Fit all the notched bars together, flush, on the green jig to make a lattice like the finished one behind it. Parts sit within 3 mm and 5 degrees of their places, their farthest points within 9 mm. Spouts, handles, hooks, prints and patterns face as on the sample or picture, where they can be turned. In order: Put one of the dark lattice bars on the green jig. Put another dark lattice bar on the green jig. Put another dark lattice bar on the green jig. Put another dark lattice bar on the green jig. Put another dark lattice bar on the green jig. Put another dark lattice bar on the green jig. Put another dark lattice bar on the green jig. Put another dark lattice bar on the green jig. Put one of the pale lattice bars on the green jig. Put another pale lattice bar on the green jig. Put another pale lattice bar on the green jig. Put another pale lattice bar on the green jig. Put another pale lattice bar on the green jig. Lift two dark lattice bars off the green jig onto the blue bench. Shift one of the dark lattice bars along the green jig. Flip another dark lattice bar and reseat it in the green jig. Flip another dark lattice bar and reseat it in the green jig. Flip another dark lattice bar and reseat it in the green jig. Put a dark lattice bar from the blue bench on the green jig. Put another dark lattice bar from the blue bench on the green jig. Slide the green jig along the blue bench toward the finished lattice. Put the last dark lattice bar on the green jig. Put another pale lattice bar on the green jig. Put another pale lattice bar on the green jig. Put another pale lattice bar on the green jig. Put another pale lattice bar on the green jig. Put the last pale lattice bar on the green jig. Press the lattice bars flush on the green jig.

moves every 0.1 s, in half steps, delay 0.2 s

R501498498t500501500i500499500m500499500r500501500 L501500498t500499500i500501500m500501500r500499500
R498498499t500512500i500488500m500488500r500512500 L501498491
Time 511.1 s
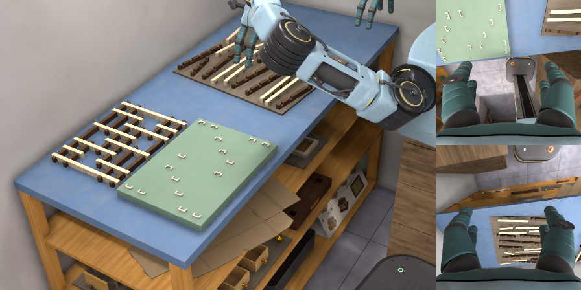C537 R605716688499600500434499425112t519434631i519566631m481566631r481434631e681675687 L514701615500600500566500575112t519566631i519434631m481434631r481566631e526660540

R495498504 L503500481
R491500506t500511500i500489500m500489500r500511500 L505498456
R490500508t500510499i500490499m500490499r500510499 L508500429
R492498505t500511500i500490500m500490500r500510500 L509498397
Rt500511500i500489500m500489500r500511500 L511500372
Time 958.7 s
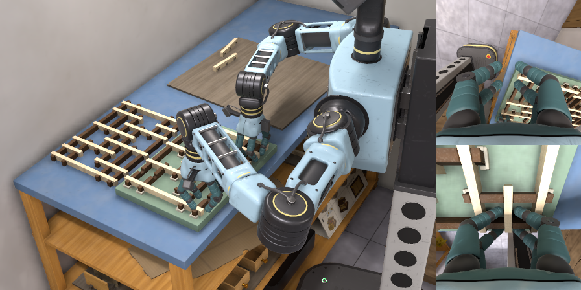C537 R508770596500600501557499582017t518484630i519517630m481517630r481483630e537720665 L476744519500600501405499531020t519518631i519482631m481482631r481518631e518700455

R504458505500504500500t500499500
R506464516500512500500t500498501m500500501
R512476534500520500500i500500501
R517488558500532500500
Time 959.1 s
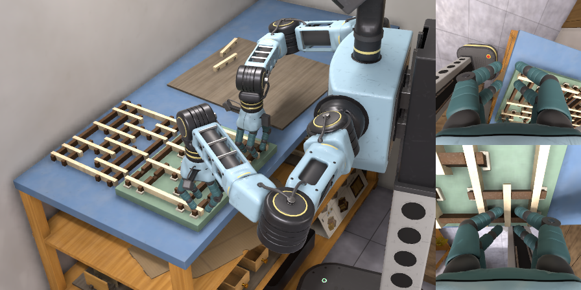C537 R508765596500600501558499582018t518484630i519518630m481517630r481482631e537718666 L476744519500600501405499531020t519518631i519482631m481482631r481518631e518700455

R525494580500540500500
R532498601500548500500
R538500615500550500500
R544500621500552500500
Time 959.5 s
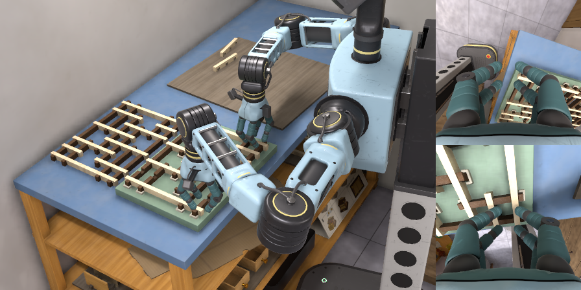C537 R510763605500600500571500571020t518482631i519518631m481518631r481482631e542717672 L476744519500600501405499531020t519518631i519482631m481482631r481518631e518700455

R549500624500552500500
R552500623501552498500
R553498624501552498500
R557500622501552498500
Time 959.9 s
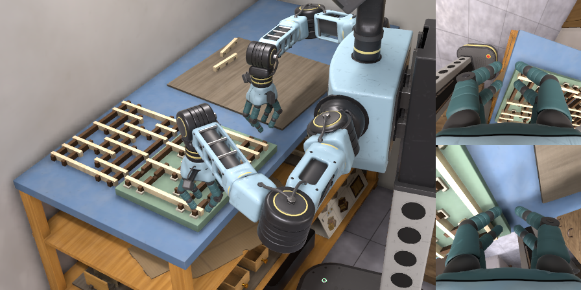C537 R517763623500600500587501549020t518482631i519518631m481518631r481482631e557716684 L476744519500600501405499531020t519518631i519482631m481482631r481518631e518700455

R560500622501552498500
R565500620503552499500
R568498617503552499500
R571498615500552500500
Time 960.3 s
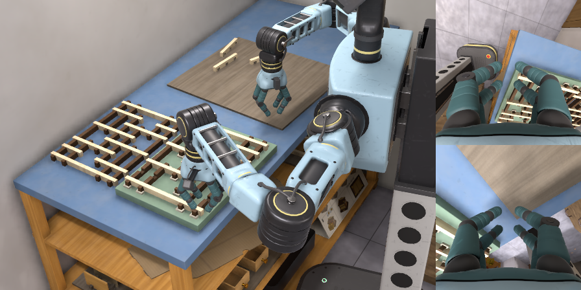C537 R525763642500600500597500523020t518482631i519518631m481518631r481482631e579713693 L477744519500600501405499531020t519518631i519482631m481482631r481518631e518700455

R574498611500552500500
R577500609500552500500
R581498607503552499500
R583498603503552499500
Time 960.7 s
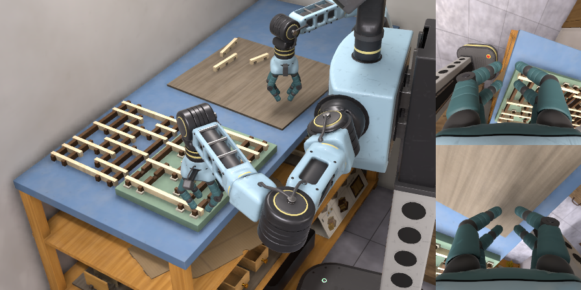C537 R536763660500600499600500494020t518482631i519518631m481518631r481482631e602705694 L477744519500600501405499531020t519518631i519482631m481482631r481518631e518700455

R586498603501552498500
R590498600501552498500e599456442
R592500597501552498500e591464440
R595500592502552501500
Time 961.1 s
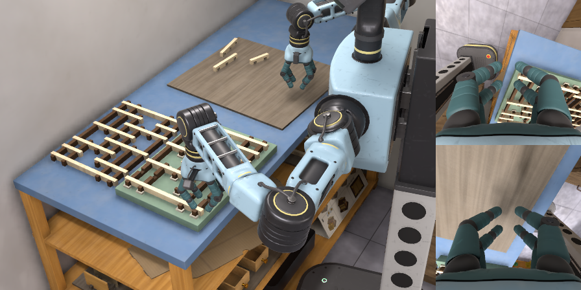C537 R549763676500600500594500467020t518482631i519518631m481518631r481482631e622696688 L477744519500600501405499531020t519518631i519482631m481482631r481518631e518700455

R599500590500552500500
R601498586500552500500
R605498584501552498500
R607498581501552498500e549482441
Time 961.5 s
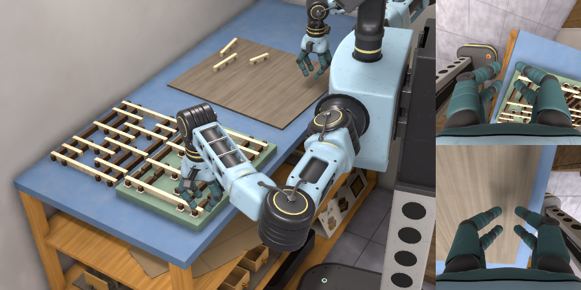C537 R564763691499600500581500442020t518482631i519518631m481518631r481482631e636691678 L477744519500600501405499531020t519518631i519482631m481482631r481518631e518700455

R610498577503552499500e543488444
R612498574501552498500e537492450
R614500571501552498500
R616500567501552498500
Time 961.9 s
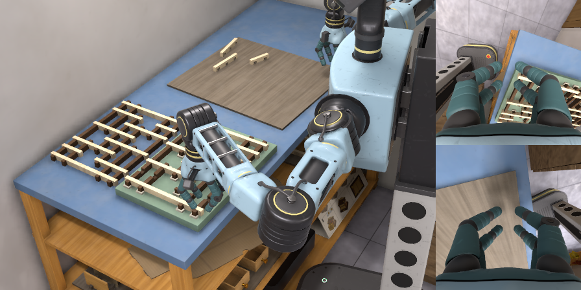C537 R580762704499600500562500421020t518482631i519518631m481518631r481482631e644687668 L477744519500600501405499531020t519518631i519482631m481482631r481518631e518700455

R617500566501552498500
R618498561501552498500
R620498558501552498500e516504475
R620498553501552498500e514504478
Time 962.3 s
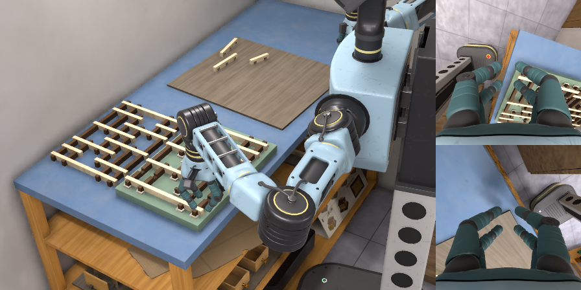C537 R598763714500600500537500407020t518482631i519518631m481518631r481482631e648686662 L477744519499600501405499531020t519518631i519482631m481482631r481518631e518700455

R618500549501552498500e511506483
R610500544501552498500e508504488
R597500538501552498500
R580498530501546498500
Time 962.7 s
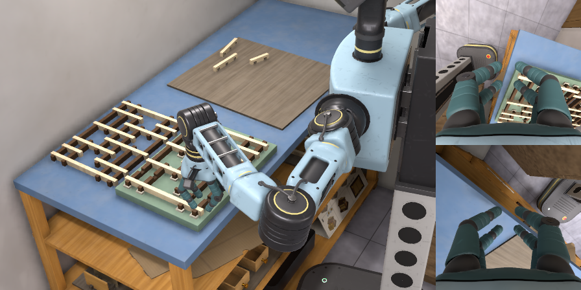C537 R617763723500600500510500401020t518482631i519518631m481518631r481482631e650686658 L477744519499600501405499531020t519518631i519482631m481482631r481518631e518700455

R564500522500540500500
R547498516502530501500
R531498511501522498500
R518498505501514498500
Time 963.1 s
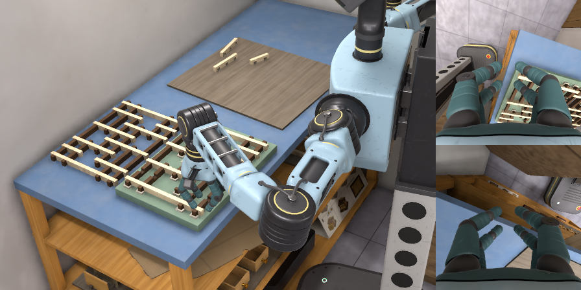C537 R629762727500600500485500401020t518482631i519518631m481518631r481482631e651687657 L477743519499600501405499531020t519518631i519482631m481482631r481518631e518700455

hold
hold
hold
R500500500
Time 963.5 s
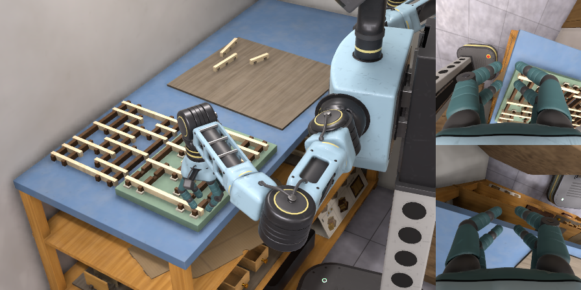C537 R632762728500600500478500403020t518482631i519518631m481518631r481482631e651686657 L477743519499600501405499531020t519518631i519482631m481482631r481518631e518700455

hold
B500500503
B498498510
B496496522
B494493534
B493491545
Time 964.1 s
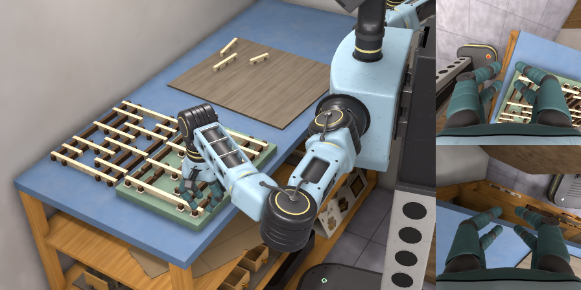C537 R631762729500600500478500402020t518482631i519518631m481518631r481482631e650686658 L477744518499600501405499530020t519518631i519482631m481482631r481518631e519700454

B492488554
B490487563
B489485571
B488484576
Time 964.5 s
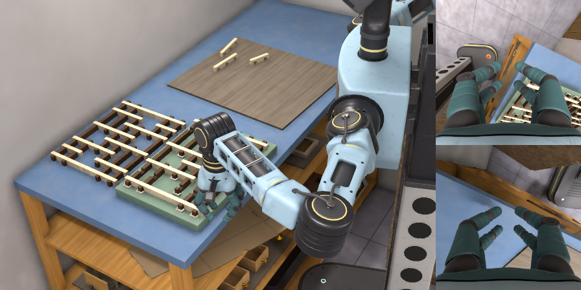C537 R614762736500600500490500400020t518482631i519518631m481518631r481482631e642686668 L488744507499600501402499518020t519518631i519482631m481482631r481518631e537700449

B488483580
B488483582
B488483583
B488483581
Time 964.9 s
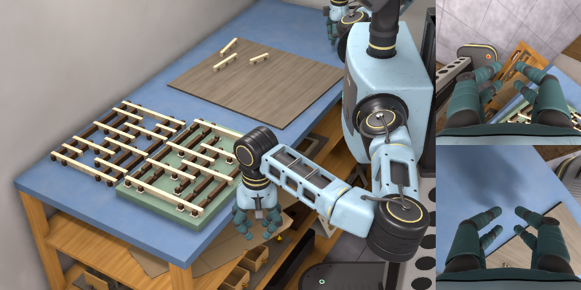C537 R584762742500600500512500401020t518482631i519518631m481518631r481482631e625686682 L509743492499600501400499497020t519518631i519482631m481482631r481518631e570700446

B488484577
B489485572
B490486566
B491488558
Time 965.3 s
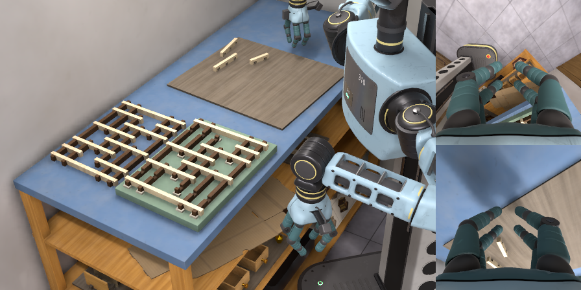C537 R550762742500600500535500406020t518482631i519518631m481518631r481482631e604686693 L535743481499600501404499474020t519518631i519482631m481482631r481518631e605700450

B492490548
B494493537
B496495526
B498497514
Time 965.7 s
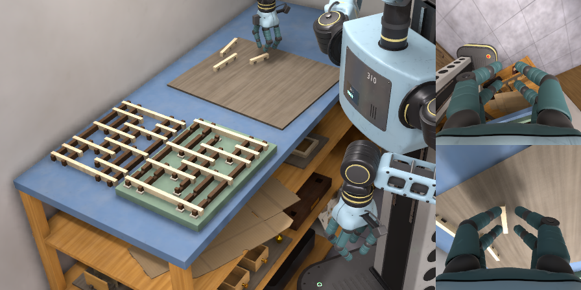C537 R525763737500600500550500414020t518482631i519518631m481518631r481482631e587686698 L555743478499600500410499457020t519518631i519482631m481482631r481518631e629700459

hold
hold
hold
hold
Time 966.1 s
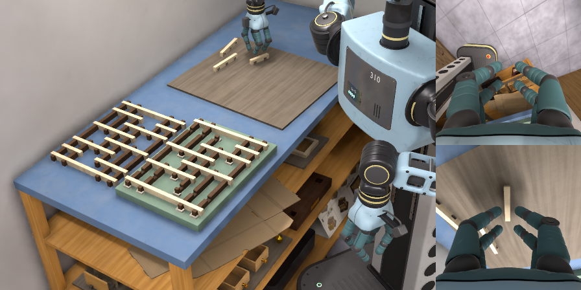C537 R518762735500600500555500416020t518482631i519518631m481518631r481482631e582686698 L561743477499600500412499453020t519518631i519482631m481482631r481518631e636700462

hold
R500502500
R500506500
R498514499
R498518499
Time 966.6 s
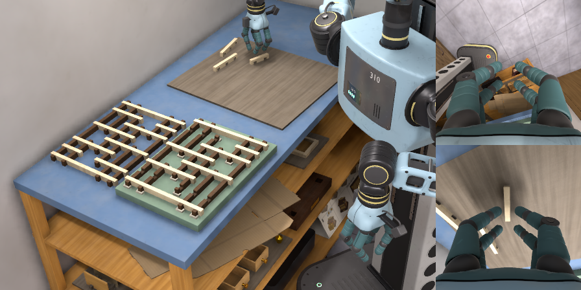C537 R518762735500600500554500416020t518482631i519518631m481518631r481482631e582686698 L561743477499600500412499453020t519518631i519482631m481482631r481518631e636700462

R498520499
R501516498
R501512498
hold
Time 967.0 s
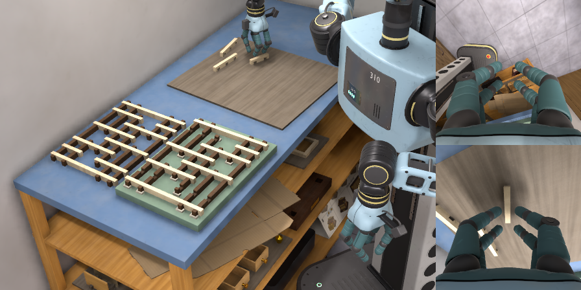C537 R518765734500600500554500416020t518482631i519518631m481518631r481482631e581687699 L561743477499600500412499453020t519518631i519482631m481482631r481518631e636700462

hold
hold
hold
hold
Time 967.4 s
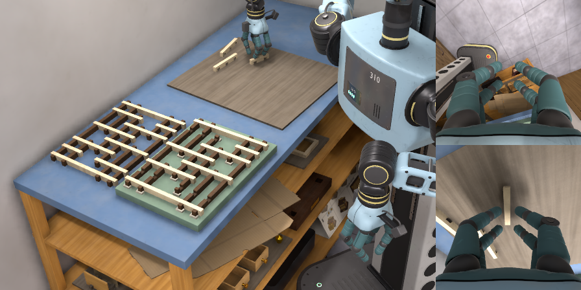C537 R518767734500600500554500416020t518482631i519518631m481518631r481482631e581688699 L561743477499600500412499453020t519518631i519482631m481482631r481518631e636700462

hold
hold
R501500498
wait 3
R498504499
R497512498500498500500
R492518497
R492522497
R494524498
R498524499
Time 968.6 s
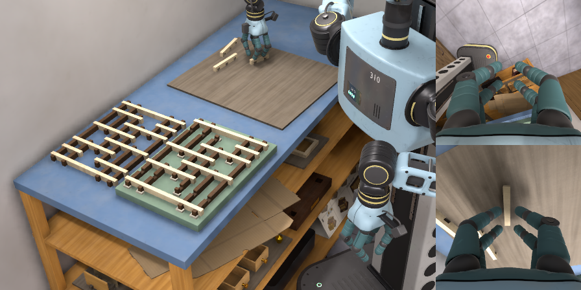C537 R518768734500600500555500416020t518482631i519518631m481518631r481482631e580688699 L561743477499600500412499453020t519518631i519482631m481482631r481518631e636700462

R500522500
R500518500
R500512500
hold
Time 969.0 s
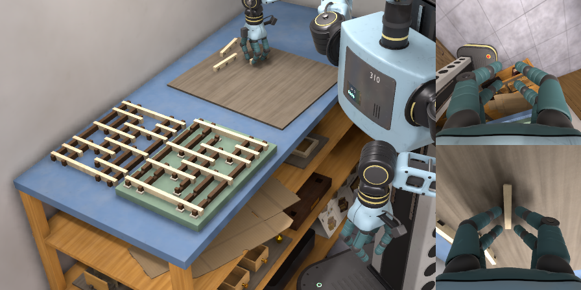C537 R517772734500600500555500417020t518482631i519518631m481518631r481482631e579689700 L561743477499600500412499453020t519518631i519482631m481482631r481518631e636700462

hold
Rt500506500i500494500m500494500r500505500
hold
Rt500506500i500494500m500494500r500505500
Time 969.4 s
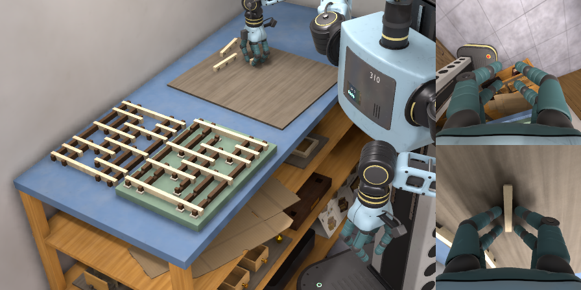C537 R517774734500600500555500417020t518482631i519518631m481518631r481482631e578690700 L561743477499600500412499453020t519518631i519482631m481482631r481518631e636700462

Rt500506500i500494500m500494500r500505500
Rt500501500i500499500m500494500r500506500
Rt500504498i500493497m500494497r500506498
Rt500509495i500486493m500487493r500512494
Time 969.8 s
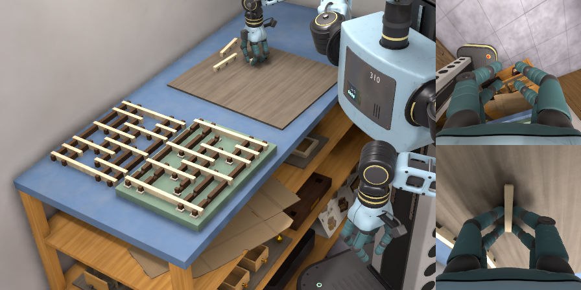C537 R517774734500600500555500417009t518488632i519513632m481512632r481486631e578690700 L561743477499600500412499453020t519518631i519482631m481482631r481518631e636700462

Rt500513494i500479490m500481490r500519490
R500498500t500513494i500480490m500480490r500519490
R501490498
R501480498
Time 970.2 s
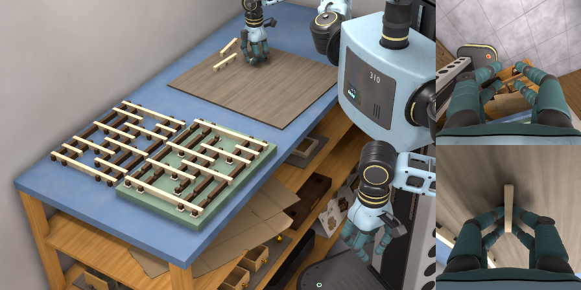C537 R517774734500600500555500417007t518489631i519512631m481511631r481488631e578690700 L561743477499600500412499453020t519518631i519482631m481482631r481518631e636700462

R500460496500498500500e512492496
R498446492500496500500
R491438477500490500500
R481442459500484500500
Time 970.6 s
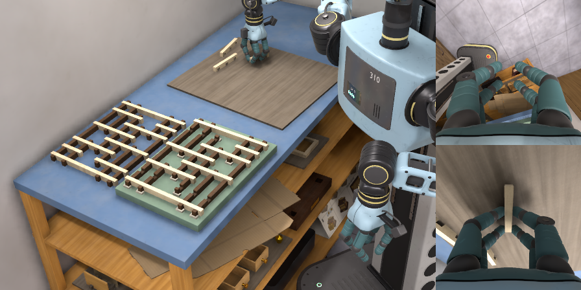C537 R517771734500600500555500417006t518489631i519512631m481511631r481488631e579689700 L561743477499600500412499453020t519518631i519482631m481482631r481518631e636700462

R468454432500474500500
R457470408500466500500
R448484388500460500500e485494502
R441492374497456501500e475500505
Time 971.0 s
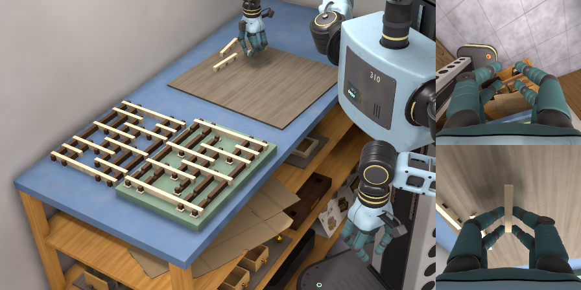C537 R514762729500600501561500421006t518489631i519512631m481511631r481488631e581686699 L561743477499600500412499453020t519518631i519482631m481482631r481518631e636700462

R438496367497454501500e463508510
R435498364497454501500e450508511
R435498364497454501500e440510512
R435500364500454500500e433512512
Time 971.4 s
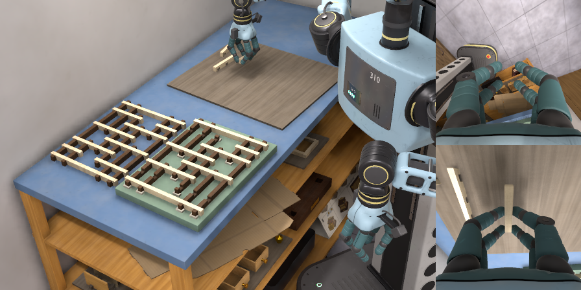C537 R505760711500600501577500437006t518489631i519512631m481511631r481488631e578685699 L561744477499600500412499453020t519518631i519482631m481482631r481518631e636700462

R437500365499454502500e423520510
R437500365499454502500
R437500365497454501500
R436498362497454501500
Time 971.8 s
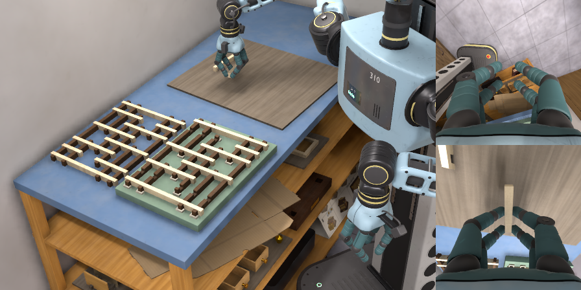C537 R495760690500600501591500458006t518489631i519512631m481511631r481488631e568686701 L561744477499600500412499453020t519518631i519482631m481482631r481518631e636700462

R436498362499454502500
R436498362499454502500
R438500363499454502500
R437500365497454501500
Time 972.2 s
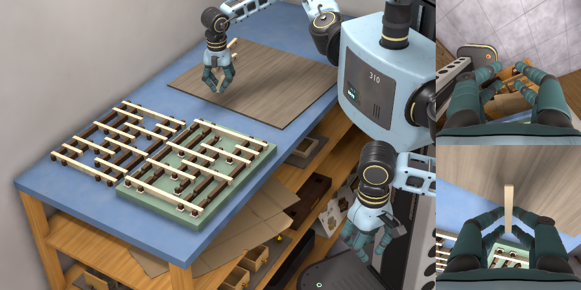C537 R484760668500600500598500481006t518489631i519512631m481511631r481488631e552691701 L561744477499600500412499453020t519518631i519482631m481482631r481518631e636700462

R437498365499454502500
R437498365499454502500
R436498362499454502500
R436498362499454502500e391548411
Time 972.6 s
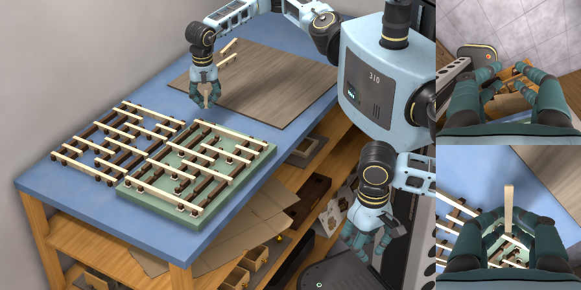C537 R474760647501600500600499506006t518489631i519512631m481511631r481488631e533699696 L561744477499600500412499453020t519518631i519482631m481482631r481518631e636700462

R438498363499454502500
R437498365499454502500
R437498365501454503500
R437498365501454503500
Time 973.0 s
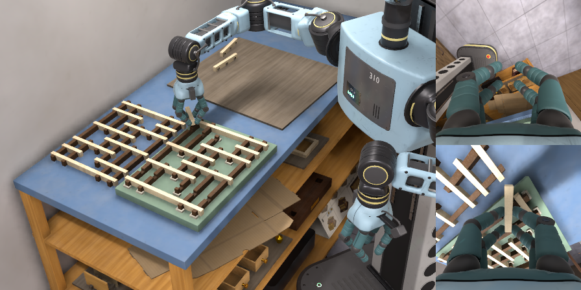C537 R464760626501600500595499531006t518489631i519512631m481511631r481488631e515708682 L561744477499600500412499453020t519518631i519482631m481482631r481518631e636700462

R437498365501454503500
R436498366499454502500
R439498373499454502500
R445500382501454503500
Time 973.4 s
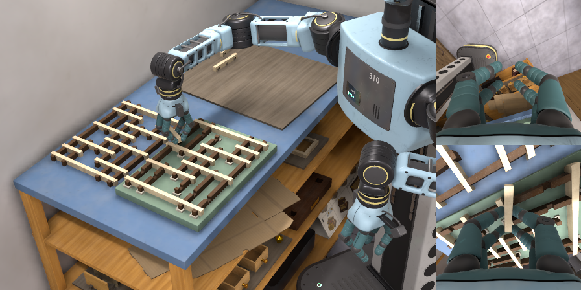C537 R454760605501600501585499553006t518489631i519512631m481511631r481488631e502712663 L561744477499600500412499453020t519518631i519482631m481482631r481518631e636700462

R453506399500458504500
R460510415500464504500
R469516437498472503500
R476516456499480502500
